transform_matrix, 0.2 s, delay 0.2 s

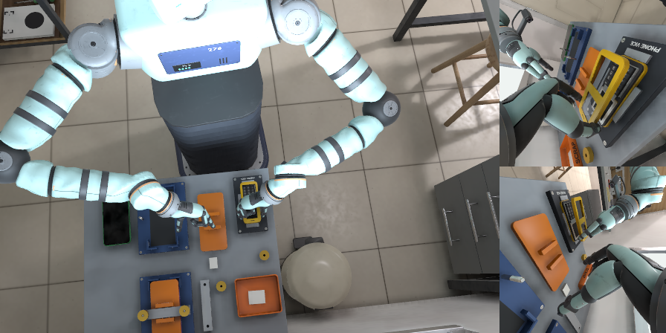R 472 -95 90, 50 -4 -87, 8 100 0, 55, tips 12 -7 104, 13 84 105, 5 37 62. L 464 58 49, 41 -4 -91, 7 100 -1, 28, tips 13 -12 104, 13 -68 105, 5 -38 52. Camera 621 18 1179, -25 5 -97, 18 98 0
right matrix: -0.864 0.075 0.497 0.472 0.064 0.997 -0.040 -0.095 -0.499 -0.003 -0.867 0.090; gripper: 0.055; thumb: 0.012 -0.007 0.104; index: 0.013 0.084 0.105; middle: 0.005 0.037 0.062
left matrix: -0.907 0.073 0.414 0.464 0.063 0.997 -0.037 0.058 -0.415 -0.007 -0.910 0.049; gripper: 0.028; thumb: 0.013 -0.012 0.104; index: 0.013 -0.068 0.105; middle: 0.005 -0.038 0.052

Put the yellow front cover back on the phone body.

right matrix: -0.864 0.075 0.497 0.473 0.064 0.997 -0.040 -0.093 -0.499 -0.003 -0.867 0.090; thumb: 0.013 -0.006 0.105; index: 0.013 0.086 0.105
left matrix: -0.907 0.073 0.415 0.465 0.062 0.997 -0.038 0.060 -0.417 -0.009 -0.909 0.049; gripper: 0.014; thumb: 0.014 -0.034 0.099; index: 0.015 -0.045 0.101
